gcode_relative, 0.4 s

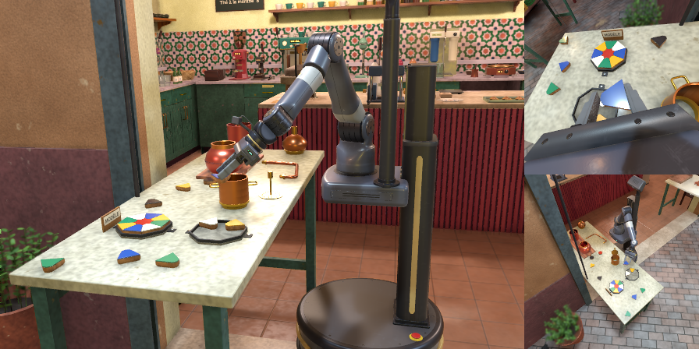R 405 519 959, 71 29 -64, 39 -92 1, 47. Base. Camera -99 1847 1337, 27 -93 -26, -96 -27 -3

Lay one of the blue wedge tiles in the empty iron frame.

G91 G1 X-10.5 Y36.9 Z-66.1 A0.0 B0.8 C-15.0 S43.0
